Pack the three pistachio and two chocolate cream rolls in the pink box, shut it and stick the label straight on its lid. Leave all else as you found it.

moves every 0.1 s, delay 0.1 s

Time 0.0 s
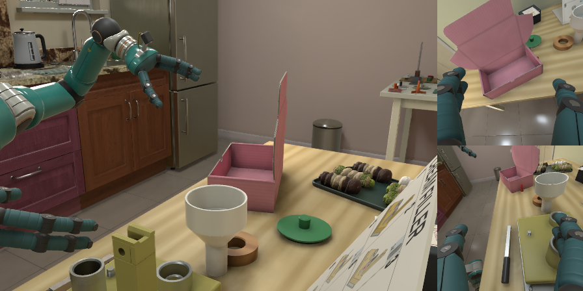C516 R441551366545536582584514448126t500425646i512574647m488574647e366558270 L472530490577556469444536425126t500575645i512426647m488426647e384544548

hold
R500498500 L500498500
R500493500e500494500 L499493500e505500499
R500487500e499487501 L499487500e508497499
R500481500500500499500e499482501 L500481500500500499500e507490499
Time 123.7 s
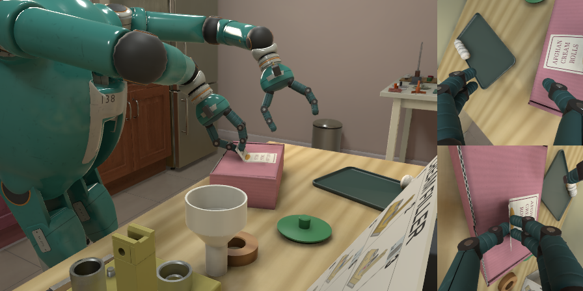C516 R511567490557581487580442485000t500493645i512507646m488507647e464506425 L546553500534583455408539502100t500559645i512442647m488442647e495499594

R505501498504500516500e501493500 L496518478490502503500
R505502498504500517500 L498518487494501502500
R505501499504500516500 L499516494497500500500
R505502499503500515500 L499516498
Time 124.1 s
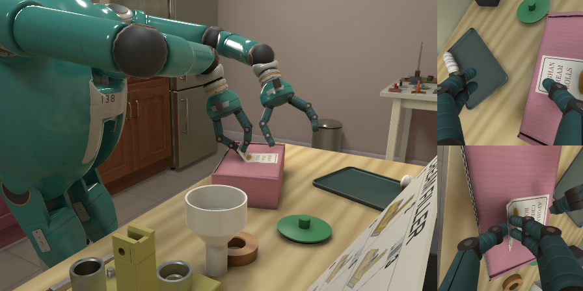C516 R512567490536593492591463482000t500492645i512507646m488507647e464504425 L544560490530577444406535499100t500559645i512442647m488442647e495507591

R505503499502500512500 L500510500
R503503499502500509500
R501502499
hold
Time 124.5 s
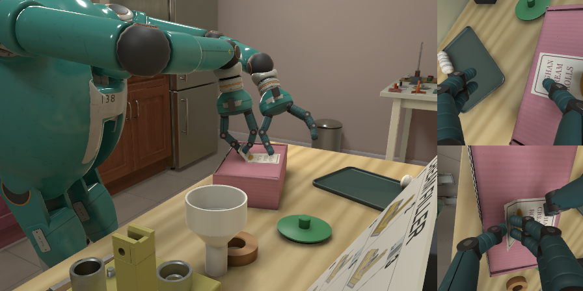C516 R513567490518598496597482481000t500491646i512507646m488506647e465504427 L544565489530576443407536498100t500559645i512442647m488442647e495510590

hold
L501501500
L501502500t500501500
Ri500497499m500497499 L500504500
L500505500
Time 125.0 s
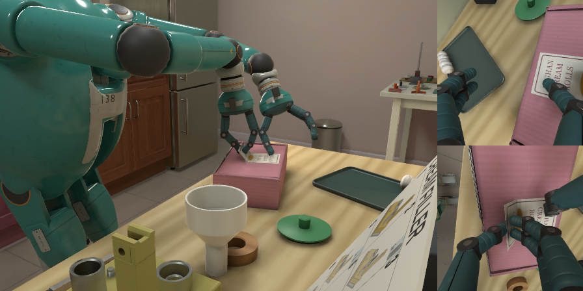C516 R514567490517598496597482481000t500491646i512507646m488506647e465504427 L544565489530576443407535498100t500559645i512442647m488442647e495510590

hold
hold
Rt500503499i500499500m500498500 L501505500
Rt500501500i500499500m500499500
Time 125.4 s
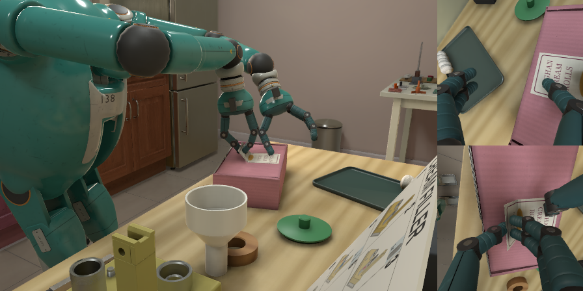C516 R513567490517598496597482481000t500491646i512507646m488507647e465504427 L544565489529576442406535498099t500558645i512442647m488442647e495510590

Rt500498500i500502500m500502500
Rt500497500i500503500m500503500 Lt500502501
Rt500497499i500504500m500504500
Rm500504500
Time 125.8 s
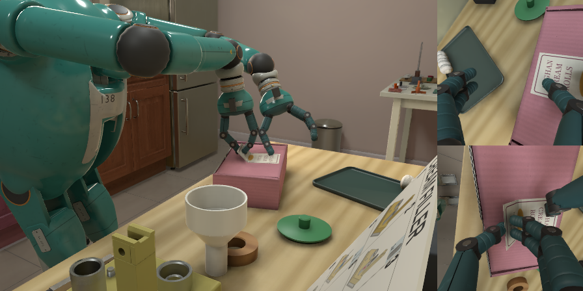C516 R513567490517598496597483481003t500488646i512508646m488507646e465504427 L544565489529576442406534498099t500558645i512442647m488442647e495510590

Lt500503500
Rt500499500
R500500500500500501500t500499500
R499501500501501503500
